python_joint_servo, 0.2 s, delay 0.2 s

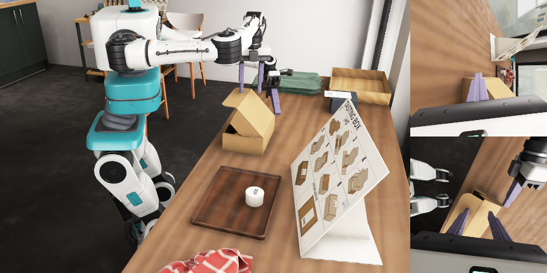R joints 93 11 -86 79 92 -96 -19, 481 -12 186, 0 0 -100, 100 -4 0, 57. L joints 61 14 -56 38 113 -72 1, 600 6 78, -2 -85 -52, -4 -52 85, 0. Torso joints 354. Base. Camera 223 -1336 685, 5 88 -47, 100 -7 -1
right.servo_j([1.617, 0.197, -1.496, 1.388, 1.607, -1.667, -0.338])
right.gripper.move(0.057)
left.servo_j([1.065, 0.249, -0.984, 0.666, 1.964, -1.258, 0.016])
left.gripper.move(0.000)
torso.move(0.354)
base.move(0.000, 0.000, 0.000)

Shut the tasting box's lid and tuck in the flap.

right.servo_j([1.619, 0.191, -1.496, 1.377, 1.608, -1.673, -0.342])
left.servo_j([1.061, 0.245, -0.962, 0.665, 1.937, -1.263, 0.022])
left.gripper.move(0.006)
base.move(0.000, 0.000, -0.001)
